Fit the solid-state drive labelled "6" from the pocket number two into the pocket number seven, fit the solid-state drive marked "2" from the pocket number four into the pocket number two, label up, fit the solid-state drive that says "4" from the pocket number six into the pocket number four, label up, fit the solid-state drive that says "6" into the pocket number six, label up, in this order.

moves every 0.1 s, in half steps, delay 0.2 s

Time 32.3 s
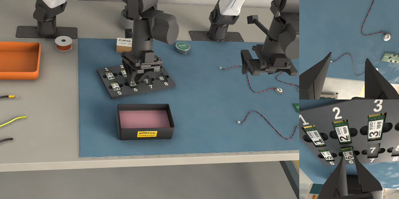C542 R506684462502596474590510543021 L594662461499600502599500515075

R504504495500500500500
R505506498501500498500
R507504499499498491500
R508500497498498484500
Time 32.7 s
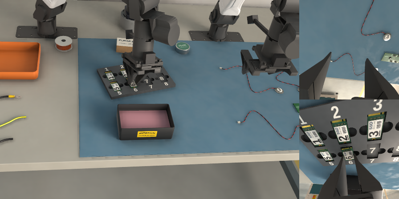C542 R506684461501596474590511542021 L594662461499600502599500516075

R505502498497500480500
R505500498497500480500
R505498498497500486500
hold
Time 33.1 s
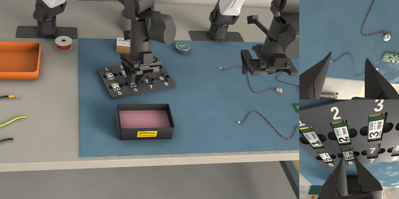C542 R506685461508596473590504543021 L594662461499600502599500516075

hold
R503496497499498497507
hold
hold
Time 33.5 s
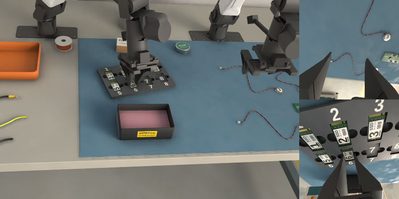C542 R506685461512595473591500542021 L594662461499600502599500516075

hold
R505480498
R506464496
R500458494
R495460496501500498500
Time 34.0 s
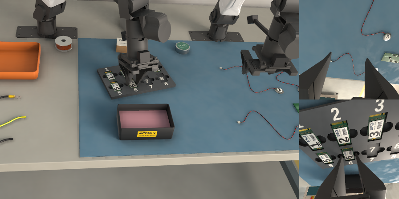C542 R506685461512595473590500543028 L594662461499600502599500516075

R481452494503502499500
R468440489504504500500
R454432486506506500500
R443432486510508502500
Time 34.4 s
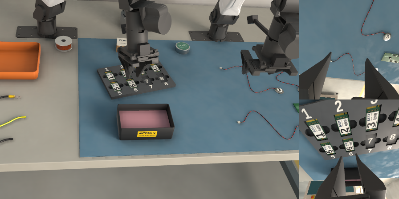C542 R505677460513596474591500542028 L594662461499600502599500516075

R436438483513508501500
R432446481513508501500
R431460479512510503500
R435472480514510503500
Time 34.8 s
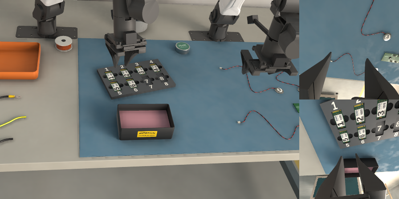C542 R494666457510597479593499537028 L594662461499600502599500515075

R444480484512508503500
R454486486511506500500
R466494488508504501500
R476498490
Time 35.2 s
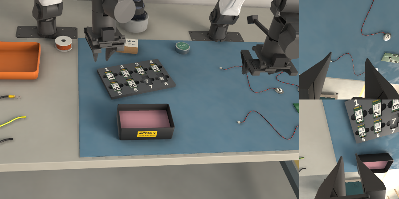C542 R482660453507599487595498531028 L594662461499600502599500515075

hold
R496502498503500499500
hold
hold
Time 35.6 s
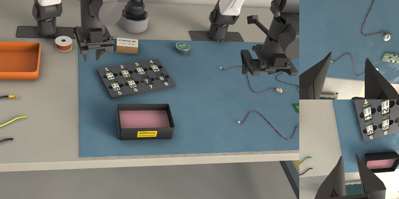C542 R477659451506599490596498529028 L594662461499600502599500516075

hold
hold
hold
hold
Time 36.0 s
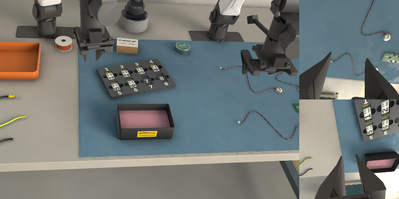C542 R477659451506599490596497529028 L594662461499600502599500516075

hold
hold
hold
hold
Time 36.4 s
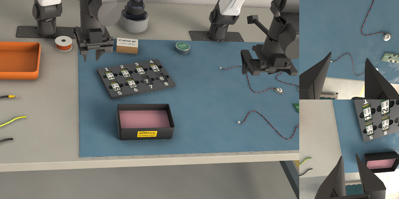C542 R477659451506599490596497529028 L594662461499600502599500516075

done
